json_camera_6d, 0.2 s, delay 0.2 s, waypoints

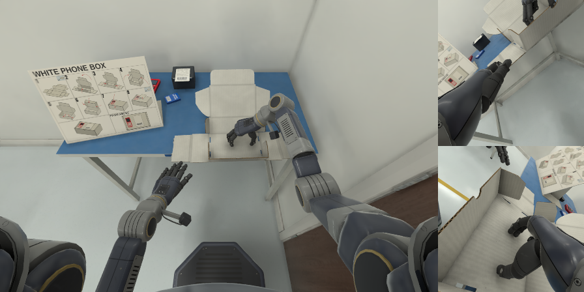R 98 -13 777, -1 57 82, -100 -3 1, 70, tips 16 3 124, 24 88 125, 7 89 125, -10 40 65, -21 39 58. L -149 171 658, 7 40 91, -14 91 -39, 30, tips 56 -104 74, 27 -143 97, 4 -154 102, -17 -142 101, -39 -120 89. Base. Head 0 55. Camera 1445, 0 -57 -82
{"right": {"position": [0.098, -0.013, 0.777], "rotation": [-0.031, 0.823, -0.567, -0.999, -0.030, 0.011], "gripper": 0.070, "thumb": [0.016, 0.003, 0.124], "index": [0.024, 0.088, 0.125], "middle": [0.007, 0.089, 0.125], "ring": [-0.010, 0.040, 0.065], "little": [-0.021, 0.039, 0.058]}, "left": {"position": [-0.149, 0.171, 0.658], "rotation": [0.988, 0.100, -0.115, -0.137, 0.910, -0.391], "gripper": 0.030, "thumb": [0.056, -0.104, 0.074], "index": [0.027, -0.143, 0.097], "middle": [0.004, -0.154, 0.102], "ring": [-0.017, -0.142, 0.101], "little": [-0.039, -0.120, 0.089]}, "base": [0.000, 0.000, 0.000], "head": [-0.001, 0.960]}

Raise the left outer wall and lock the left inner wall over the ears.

{"right": {"position": [0.099, -0.007, 0.783], "rotation": [-0.032, 0.818, -0.575, -0.999, -0.028, 0.016], "gripper": 0.067, "thumb": [0.015, 0.005, 0.124], "index": [0.024, 0.087, 0.125], "middle": [0.007, 0.088, 0.125], "ring": [-0.010, 0.040, 0.063], "little": [-0.021, 0.039, 0.057]}, "left": {"position": [-0.138, 0.201, 0.713], "rotation": [0.999, 0.041, -0.031, -0.049, 0.929, -0.366], "gripper": 0.029, "thumb": [0.057, -0.104, 0.074], "index": [0.027, -0.143, 0.096], "middle": [0.004, -0.153, 0.102], "ring": [-0.018, -0.145, 0.097], "little": [-0.040, -0.123, 0.085]}, "base": [0.000, 0.000, 0.000], "head": [-0.010, 0.955]}
